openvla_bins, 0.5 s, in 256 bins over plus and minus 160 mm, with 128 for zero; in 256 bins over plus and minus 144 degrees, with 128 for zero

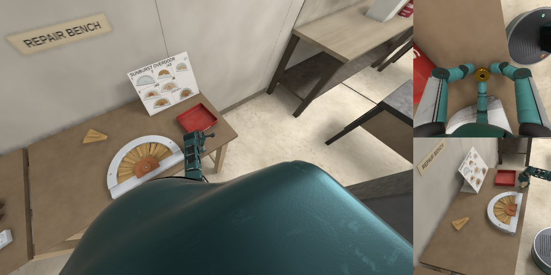R -53 63 958, -1 49 87, -29 83 -47, 36, tips 0 -26 152, 23 13 152, -23 13 152. Base. Head -37 61. Camera 1719, 0 -49 -87

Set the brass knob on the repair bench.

128 128 128 128 128 128 49 128 135 125 117 122 124 138 122 124 128 128 128 128 128
